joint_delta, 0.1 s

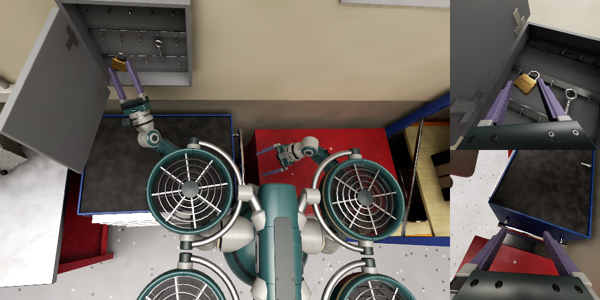R joints 60 36 -51 109 93 -88 136, 305 -29 1099, -10 56 -82, 95 30 9, 80. L joints 60 6 44 95 37 -37 155, 476 484 1449, 75 37 54, 9 -88 47, 53. Torso joints 665. Camera 13 226 2138, 31 -9 -95, 3 -99 10

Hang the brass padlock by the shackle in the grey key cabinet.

R500500500500500500500500 L542505493423533545443490
